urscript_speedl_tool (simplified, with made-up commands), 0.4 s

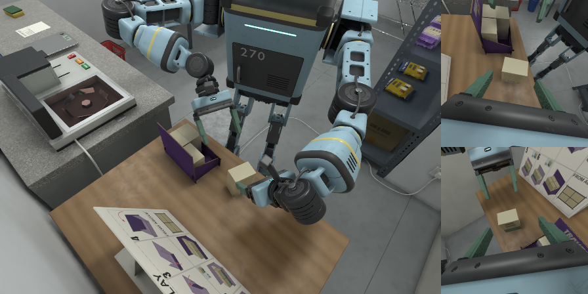R 22 567 489, 33 64 -69, -91 0 -43, 97. L 114 609 363, -33 69 65, 89 0 45, 88. Base. Camera 1644, 2 79 62, 100 -3 0

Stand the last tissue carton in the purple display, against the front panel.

right: speedl(in_tool([-0.014, -0.064, 0.187, 0.10, -0.01, -0.09]), a=5)
right: rq_move(30)
left: speedl(in_tool([0.000, 0.000, 0.000, 0.00, 0.00, 0.00]), a=5)
left: rq_move(52)
set_base([0.000, 0.000, 0.000])
